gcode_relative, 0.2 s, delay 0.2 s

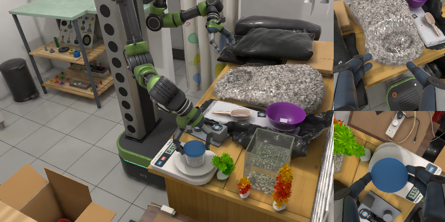R 532 -550 791, 15 -15 -98, -87 -50 -5, 69, tips 0 -44 145, 12 41 143, -12 42 144. L 392 140 851, 61 -28 -74, -43 -90 0, 75, tips 0 47 146, 12 -45 147, -12 -45 147. Base. Camera 880 -1224 1504, -44 68 -58, 87 48 -10

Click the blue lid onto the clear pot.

T1 G91 G1 X-0.4 Y1.1 Z-4.9 A0.0 B0.0 C0.0 S53.9
T2 G91 G1 X-0.5 Y0.1 Z0.2 A0.0 B0.0 C0.0 S75.4
